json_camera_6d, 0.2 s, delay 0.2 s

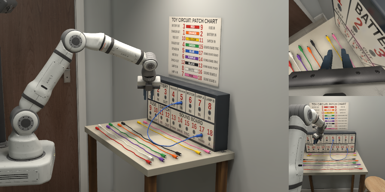R 21 5 2082, -1 75 66, 100 1 1, 22. Base. Camera 592, 1 -98 -20
{"arm": {"position": [0.021, 0.005, 2.082], "rotation": [0.003, -0.660, 0.751, 1.000, 0.012, 0.006], "gripper": 0.022}, "base": [0.000, 0.000, 0.000]}

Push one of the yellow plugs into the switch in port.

{"arm": {"position": [-0.018, 0.046, 2.151], "rotation": [-0.249, -0.654, 0.715, 0.956, -0.047, 0.289], "gripper": 0.022}, "base": [0.000, 0.000, 0.000]}
